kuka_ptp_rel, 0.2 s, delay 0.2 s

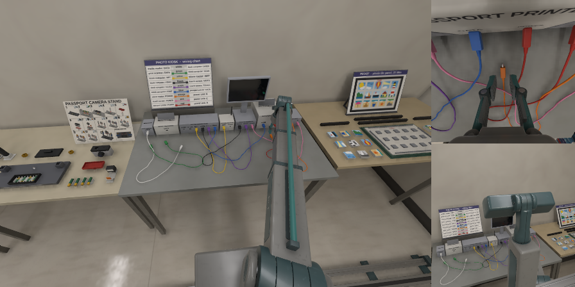R joints 21 88 169 177 1 -86 -20, 810 -293 903, 4 0 -100, -2 -100 0, 26. Torso joints 669. Base. Camera 34 162 1659, 68 -7 -73, -10 -100 0

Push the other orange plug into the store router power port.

PTP_REL {A1 -0.01, A2 -0.14, A3 0.2, A4 0.2, A5 0.00, A6 0.14, A7 0.00}
